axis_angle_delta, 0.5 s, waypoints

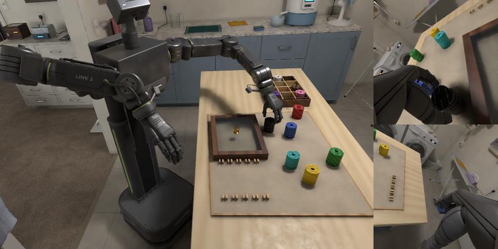R 503 -265 270, 0 0 -100, 100 0 0, 81, tips 13 -10 103, 18 89 104, 3 90 105, -11 90 102, -24 88 86. L 562 313 75, 0 0 -100, -95 31 0, 54, tips 13 -5 105, 20 -71 105, 6 -72 105, -8 -34 56, -18 -33 50. Base. Camera 903 -594 723, -56 58 -59, 75 66 -7

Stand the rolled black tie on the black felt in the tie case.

right position: 0.0 0.0 0.0
left position: 0.0 0.0 -0.9; gripper: 3.0; thumb: 0.0 -1.4 -0.1; index: -0.1 0.7 0.0; middle: 0.0 0.9 -0.1; ring: 0.0 0.0 -0.3; little: 0.0 0.0 -0.2
base: 0.0 0.0 0.0
